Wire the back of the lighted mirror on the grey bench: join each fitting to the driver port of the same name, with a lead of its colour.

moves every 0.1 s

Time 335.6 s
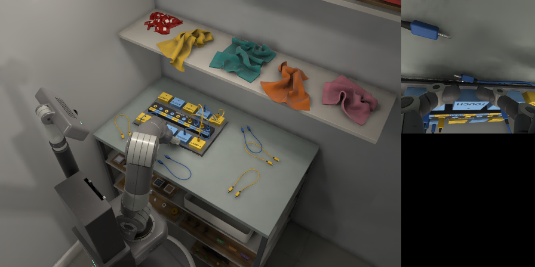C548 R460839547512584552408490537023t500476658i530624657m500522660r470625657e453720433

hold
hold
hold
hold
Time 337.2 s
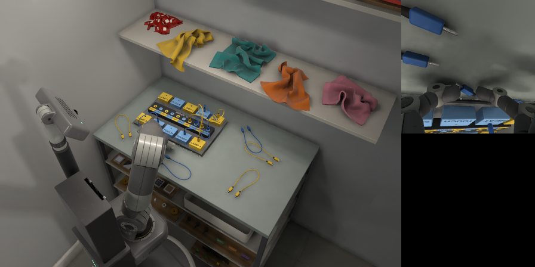C548 R452843542505588547405490530024t500476658i530624657m500522660r470625657e461722432

R486500493493493502500
R488500494494494502500
R493500497497496501500
hold
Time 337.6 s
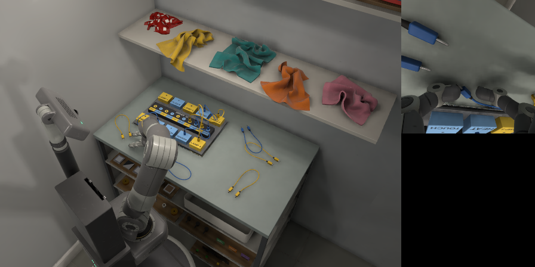C548 R447843539499592539403490521024t500476658i530624657m500522660r470625657e469725432

hold
hold
hold
hold
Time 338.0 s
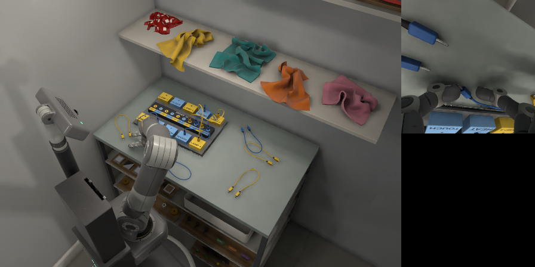C548 R446843539499592539403490520024t500476658i530624657m500522660r470625657e469725433

hold
R501496501498499500500
R502493501496496500500t500502500i500499501m500497499r500498502e509503502
R502494503492490499500t500501500i500501500m500499500r500499500e514506512
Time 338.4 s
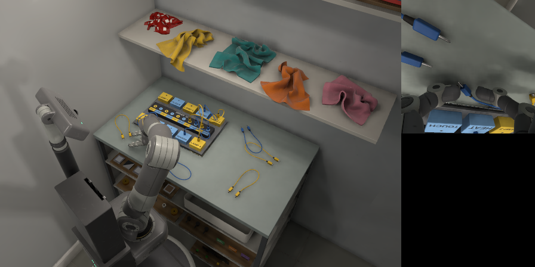C548 R447841539497593536402490518023t500476658i530624657m500522660r470625657e471725433

R501497505487484498500t500502500i500499501m500497499r500498502e521512525
R500498506484481497500t500501500i500500499m500500501r500501499e528519535
R499499506483480496500e528522542
R499500506483480495500i500504496e515519545
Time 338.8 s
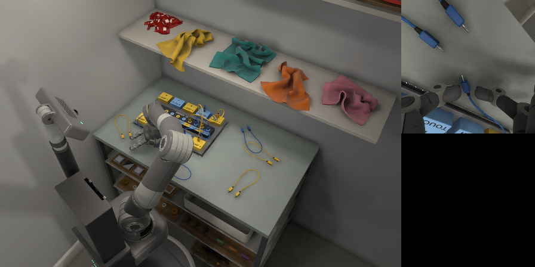C548 R447840541494598517400495496020t500477658i530621660m500521660r470624657e483733446

R500501506484481493500i500503497r500502498e501514542
R500501504487485493500i500503497
R500501502493492496500i500503497
Ri500503497
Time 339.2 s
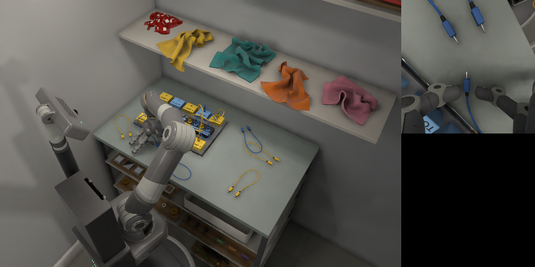C548 R447841542501600494404499470021t500477658i530619662m500521660r470623659e483737461

Ri500503497
hold
R500501500i500507494
R500505500
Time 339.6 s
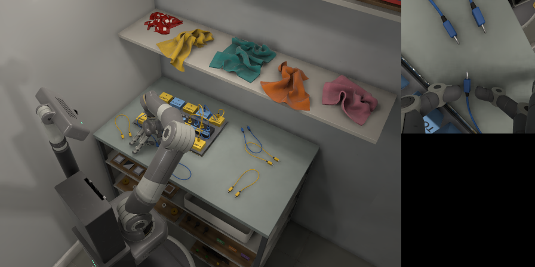C548 R447841542501600494404499471021t500477658i530618663m500521660r470623659e482737461

R500509500i500508493
R500508500i500503497
R500505500
hold
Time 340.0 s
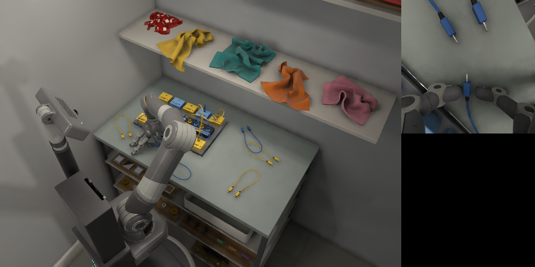C548 R447844542501600495404499471020t500477658i530625657m500521660r470623659e483738462

hold
R501502499t500501500m500498500r500502498
Rt500505500m500495500
R500502499
Rm500495500
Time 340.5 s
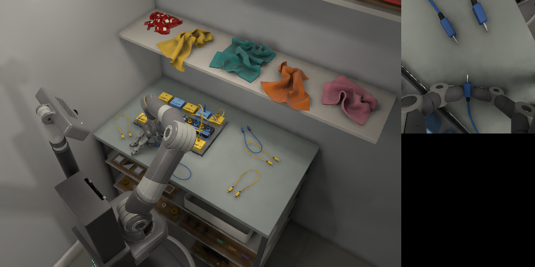C548 R447844542501600495404499471012t500481657i530625657m500516660r470622659e483738462

R500502500t500503501m500496501
Rt500503501m500496501
Rt500498500m500499500
Rt500503498i500496503m500492496r500500499
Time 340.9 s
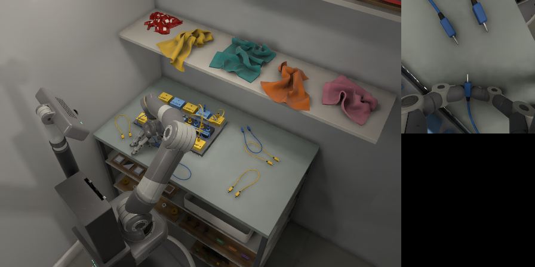C548 R447844542501600495404499471008t500482658i530625657m500514660r470622659e483738462

Rt500508495i500493506m500485491r500497502
Rt500512493i500493506m500480487r500493505
Ri500492506m500482488r500491507
Rt500512494i500492506m500480488r500491507
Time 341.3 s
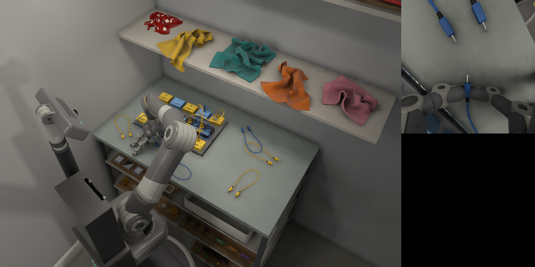C548 R447844542499600495405498470005t500484656i530616664m500512658r470618663e484739462

Ri500492506r500491507
R502499500i500492505r500491507
R502495500500501498500i500492505
R502489499501504498500i500492505r500493505
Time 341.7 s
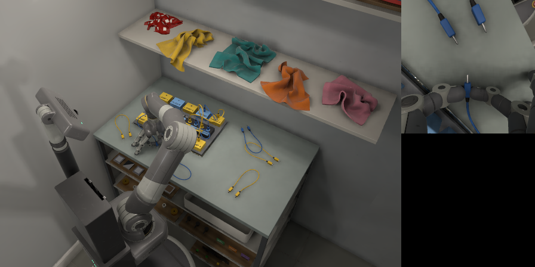C548 R447843542499600495404498472005t500484656i530608669m500512659r470611668e484738461

R502482499501508498500i500492505
R504477499501516500500i500492505
R505475499501524501500i500492504r500499501
R507475498502530502500
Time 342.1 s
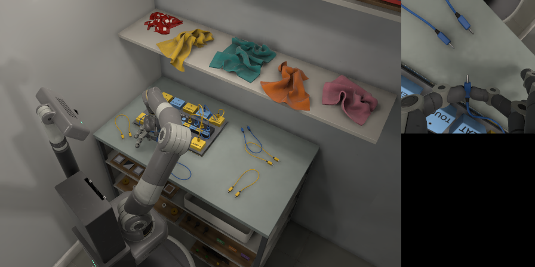C548 R449833542497600497400497500005t500484656i530598675m500512659r470608670e479733455

R507475498503534502500e486486478
R508474498503535501500i500497501
R508474498503535501500
R507474498503535501500
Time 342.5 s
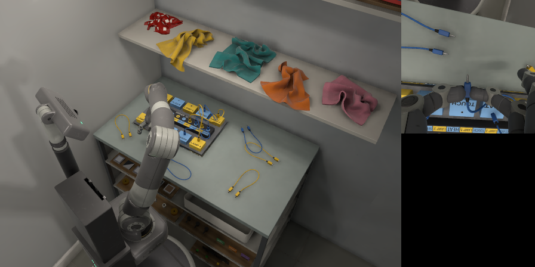C548 R452821541496600504415494552005t500484656i530595676m500512659r470606672e470726445

R508475499503535501500
R506474504503535500500
R503472509503535499500e470492496
R501471515502534498500e486498505
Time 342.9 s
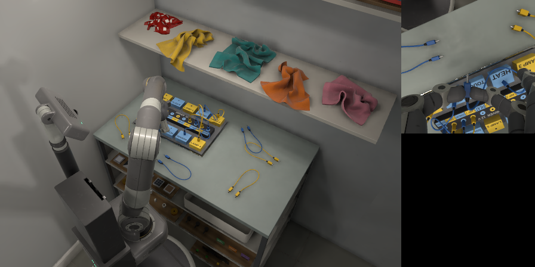C548 R455809544501599510454491588005t500484656i530594676m500512659r470606672e455721439

R499471520501533497500e499502514
R498473522500531497500e506505521
R497474523500529497500e508507525
R500478523501528496500e508508528
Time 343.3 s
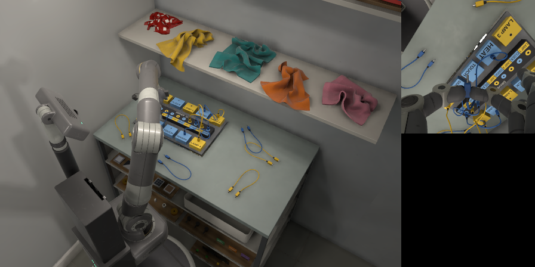C548 R454797553510599508499492600005t500484656i530594676m500512659r470606672e457723448

R504486523500525493500
R509495522498521489500
R516509522497515484500
R523521522495510480500
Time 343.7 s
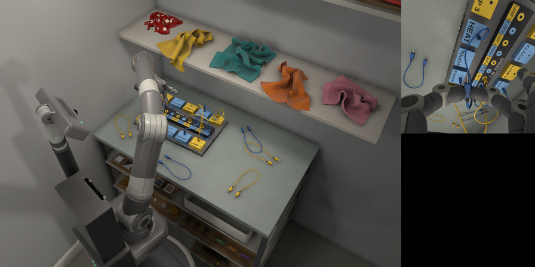C548 R460797563529596499527492596005t500484656i530594676m500512659r470606672e459729464

R528529523493507477500
R531534525492505475500
R532536524491505474500
R533536523491505474500
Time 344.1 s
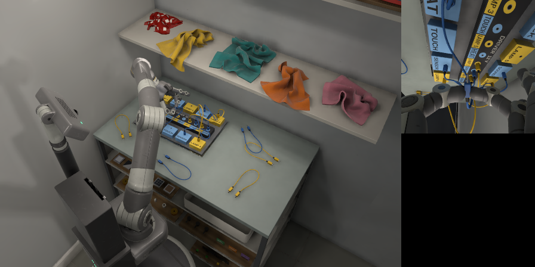C548 R475811573560578483535494594005t500484656i530594676m500512659r470606672e455741486

R530536521491504477500
R527534516492503481500
R521527509495501487500e495527524
R514519503497500493500e502516512
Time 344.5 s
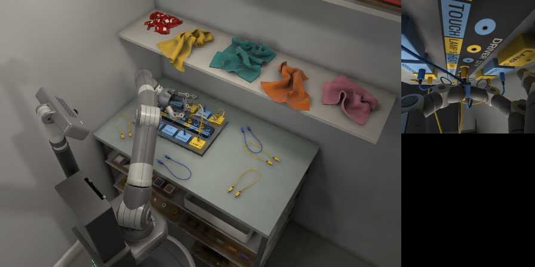C548 R485823579575560473538494592005t500484656i530594676m500512659r470606672e449756503

R507510500
hold
hold
hold
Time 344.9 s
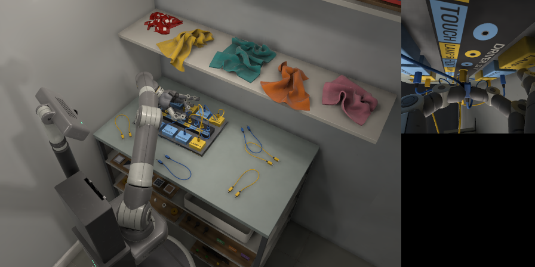C548 R486825579577558472538495593005t500484656i530594676m500512659r470606672e449758504

hold
Rt500513494i500506497m500479488r500505496
Ri500513493
Ri500513493
Ri500513492m500479487
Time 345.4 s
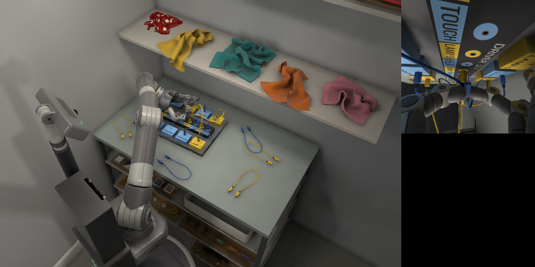C548 R486825579577558472538495593005t500484657i530605671m500512660r470605672e449758504

Ri500513492r500505497
Rt500512493i500512491
Ri500511491
Ri500510492r500505496
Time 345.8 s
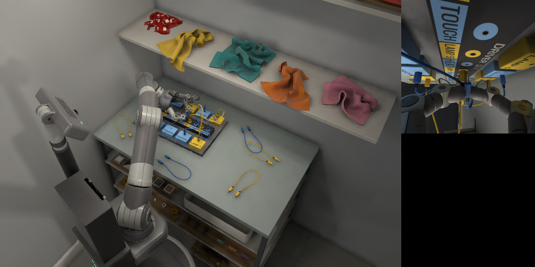C548 R486825579577558472538495593005t500484657i530619661m500512660r470609670e450758504

hold
hold
R500503499
R499507499501500499500
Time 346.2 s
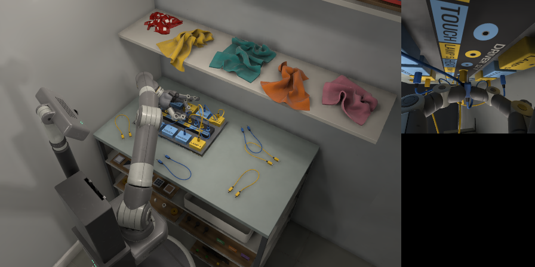C548 R486825579577558472538495593005t500484657i530626655m500512660r470607671e450758504

R499509499
R499508499
hold
hold
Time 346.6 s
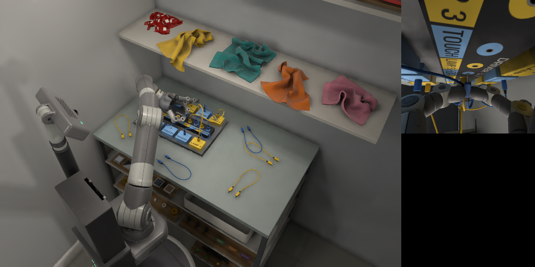C548 R486829578577557473537494592005t500484657i530626656m500512660r470607671e450759505

hold
R501501501t500507496i500502498m500487493r500503498
hold
R500502500
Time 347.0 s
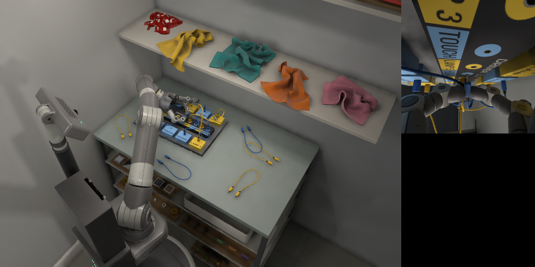C548 R486829578577557473538494592005t500484657i530627655m500512660r470607671e450759505

R499502500501500499500i500502498r500502498
R498501501
R496500502t500505497m500491495
R494499502
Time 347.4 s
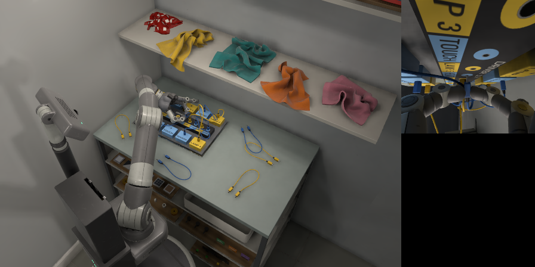C548 R485830579578557473538492592006t500484657i530629653m500512660r470603673e449759505

R493499502500500501500
R494500502501500501500
R497500502501500502500
R498501501501500502500
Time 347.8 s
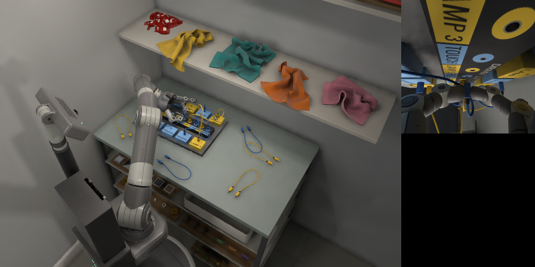C548 R483830580576559474538492592006t500483657i530629653m500512660r470603674e449759506

R500502500501500501500
hold
hold
R500501500501500501500t500501500i500496504m500497498r500519486
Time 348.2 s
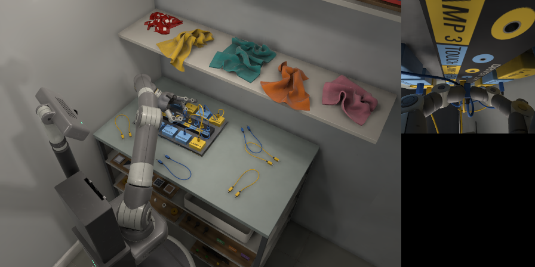C548 R483830580576560474538492592006t500483657i530629653m500512660r470603673e449759505

R500501500502500501500t500506498i500493507m500489495
Rt500511495i500491508m500482489r500512491
Rt500513493i500491508m500479487r500501499
R500502501i500492506r500496503
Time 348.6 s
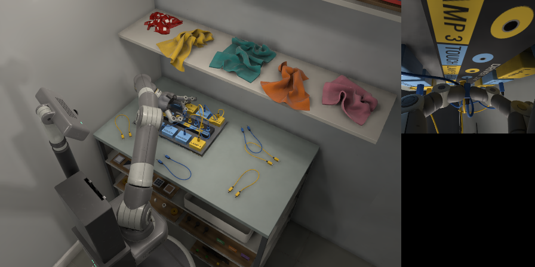C548 R483830580576561475538490592005t500484657i530620661m500512660r470613667e450759505

R500503501i500492506r500497502
R500504501i500492506r500498501
R500505500i500492505
hold
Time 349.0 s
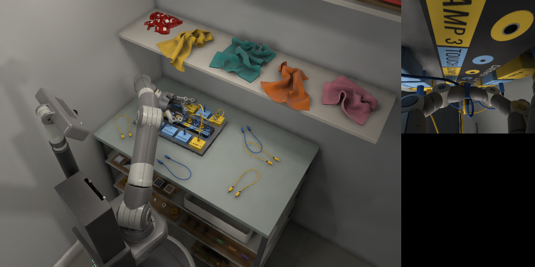C548 R483830580576561476538490592005t500484657i530614666m500512660r470604673e450759505

Ri500492505r500503498
Ri500492505
hold
Ri500507495r500505497
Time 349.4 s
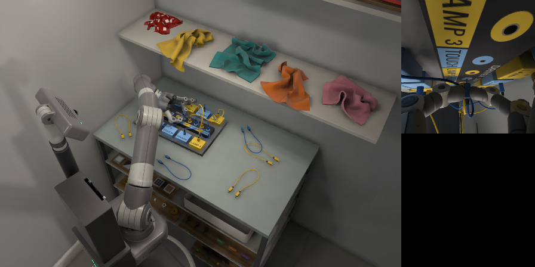C548 R483831580576561477538489592005t500483657i530613666m500511660r470604673e450758505

Ri500511491
Ri500511491r500505497
Ri500511491r500505497
Ri500508493r500505497
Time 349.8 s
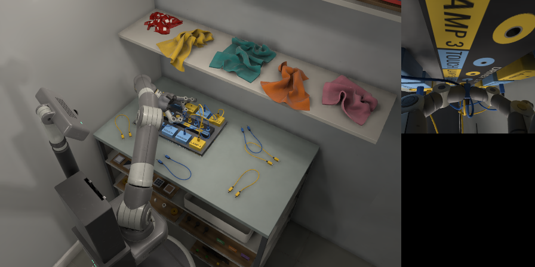C548 R483831580576561476538490592005t500484657i530627655m500512660r470610669e450759505

Ri500502498r500505497
Ri500498502r500504497
Rr500505496
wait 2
R500501500t500496501i500498501m500507500r500511491
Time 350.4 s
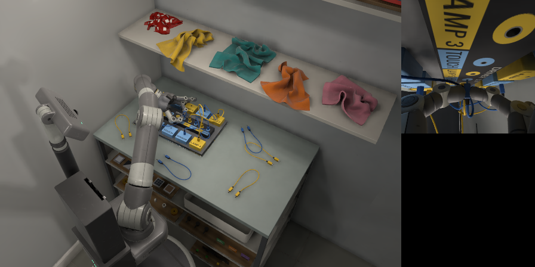C548 R483831580576561475538490592005t500484657i530626656m500512660r470613666e450759505

R500500500t500495501m500508500
Rm500509500
R501499499500500501500t500496501m500505501r500504496
R501497499503499508500i500501500m500500501
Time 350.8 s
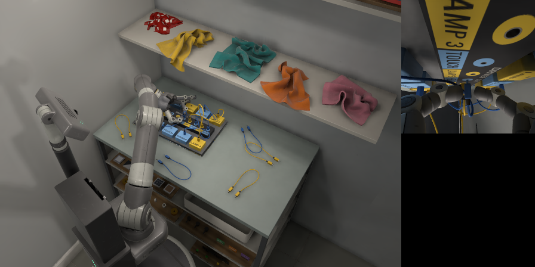C548 R483831580575561475538491592017t500480658i530624657m500520660r470624658e450759505

R502495500506498516500t500498501m500498500r500502498
R503492499508498523500t500500501r500504496e537483477
R502492499508498526500t500501500m500498500e542485473
R502491500508498524500t500502500m500499500e538489474
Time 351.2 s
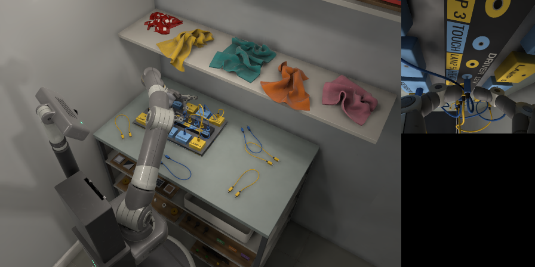C548 R483829580554583485537492592016t500479658i530625657m500518660r470622659e464752495

R501492500507499520500r500503497
R501496500504499512500
R501499500r500503497
hold
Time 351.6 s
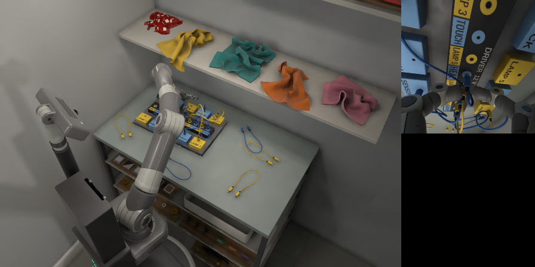C548 R483827580538592492537493593015t500480658i530625657m500518660r470621660e472750489

hold
R501501499t500504499m500496500
Rt500505499m500495500
R501501500m500495500
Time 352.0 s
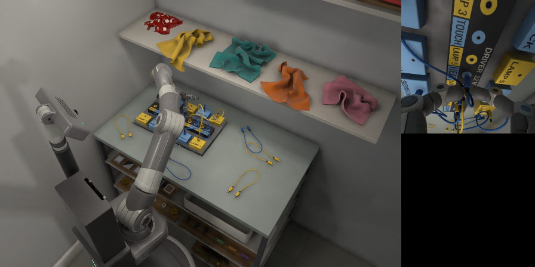C548 R483827580538592492537493593010t500482658i530625657m500515660r470621660e472750489

Rt500504500m500495500
Rt500503500m500495500
Rt500499500m500499500
R499500500t500507496i500498502m500488493r500502498
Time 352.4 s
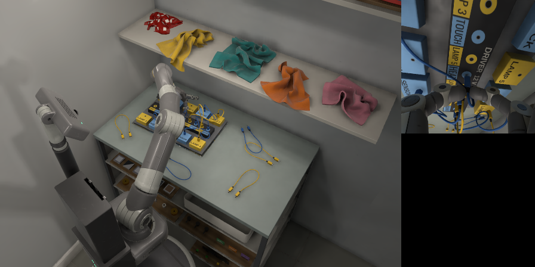C548 R483827580538592492537493593004t500484658i530625657m500512661r470621660e472750489

R499501500t500514491i500494505m500477485r500498501
R500503500t500520487i500491508m500470478r500495504
R501506500i500492507r500494505
R501508499500501501500i500492506r500495504
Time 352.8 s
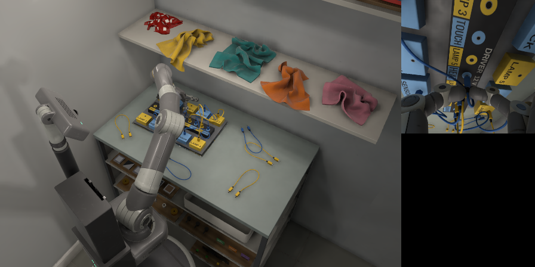C548 R483828580538592492537493593004t500485658i530617663m500511660r470613667e472750489

R501510499i500492506r500496503
R501512500500500500500i500494504
R501514500
R502513499
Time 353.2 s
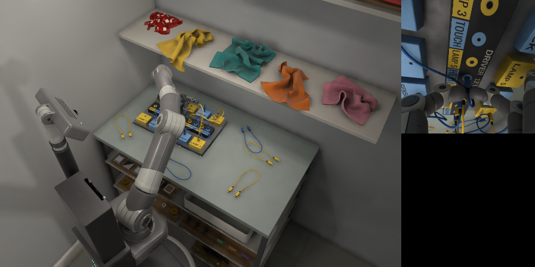C548 R483829580537592492538492592004t500485658i530607671m500512660r470610669e473751489

R502515499i500502499r500498501
hold
R502515499
Rr500497502
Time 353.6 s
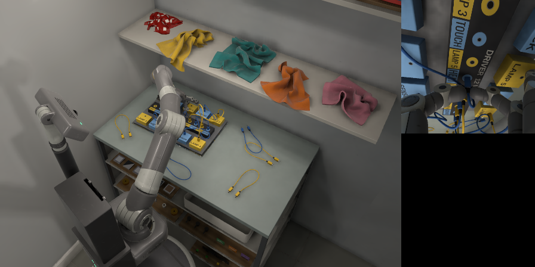C548 R483829580537592493537492592004t500485657i530606671m500512660r470607670e473751489

hold
R502514500
R501507500
R500500500r500501499
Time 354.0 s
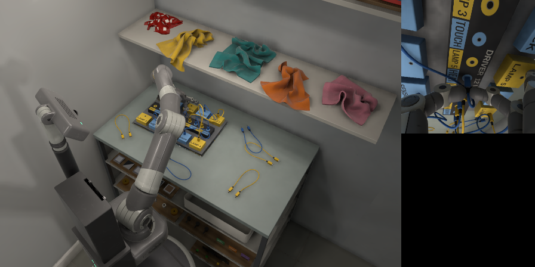C548 R483829580537593492538492592004t500485658i530607671m500512660r470605672e473751489

R500499499
Rr500500499
Rt500520487m500469477r500497501
Rr500495502
Rr500495503
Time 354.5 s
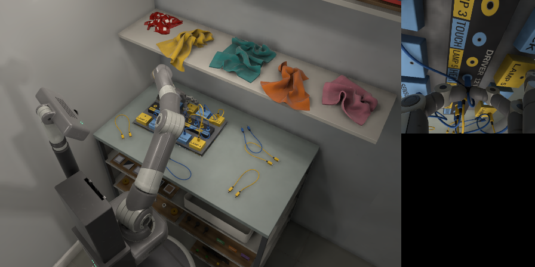C548 R483829580537592492538493592003t500485659i530607671m500512661r470602673e472750489

Rt500513491i500505496m500477484r500503498
R500499500t500502497i500510493m500494494r500515490
R498495500499499498500t500493500i500517486m500507499r500516490
R494490500499498496500t500492500i500517487m500509499r500516489
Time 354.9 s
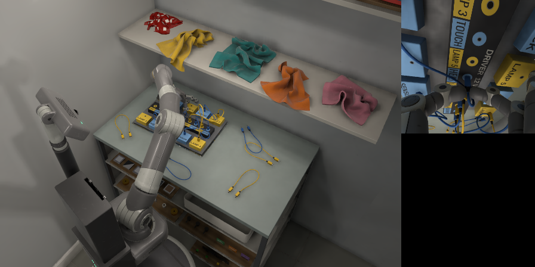C548 R483828580538592491537493593004t500485658i530613667m500512659r470612666e472750489

R487480500498494494500t500491500m500510501r500512491
R482471499498489492500t500496500m500505501r500508493
R476464495499484495500m500501500e486480485
R471461491500479499500e493476474
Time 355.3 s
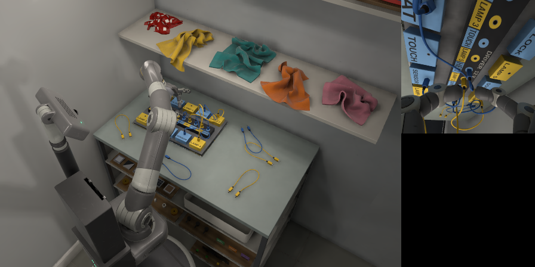C548 R475817579547588496521493597020t500477658i530624657m500521660r470624658e465744486

R468465487500475505500
R463472484500472510500
R462477482499469514500
R462481481497468515500e514487467
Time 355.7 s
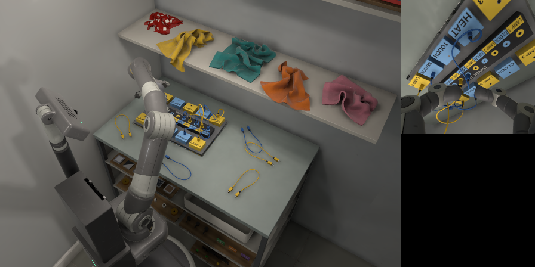C548 R459803573533593514479492597020t500477658i530625657m500521660r470624657e465733469

R461487482495468515500e516495478
R462493484494468514500e517501488
R463502486493467511500e519507499
R465511488493467509500e520513508
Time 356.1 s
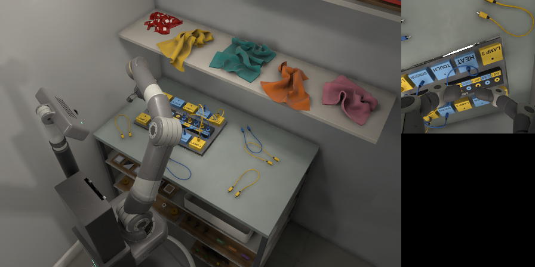C548 R443800567510598518441492580020t500477658i530625657m500521660r470624657e472733463

R465518490493466508500
R466521490492466507500
R466522491492466506500
R467523491492466505500
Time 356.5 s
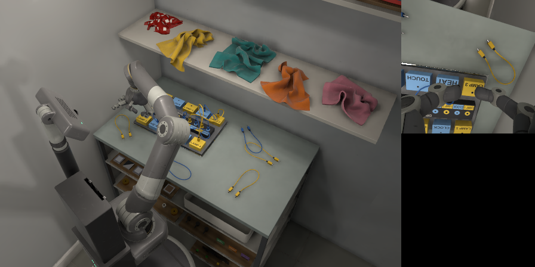C548 R425809562491599505407490534020t500477658i530625657m500521660r470624657e477740471

R470529493492467503500e501522533
R473536495493469501500e497524535
R478542498495472500500e496524532
R484543500497476500500
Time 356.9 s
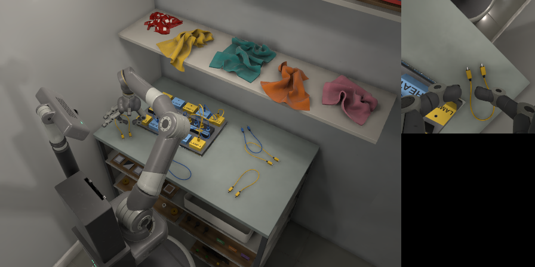C548 R413824560491599490401489488020t500477658i530625657m500521660r470624657e477750486

R490535501499484500500
R495524500499491500500
R498511499
hold
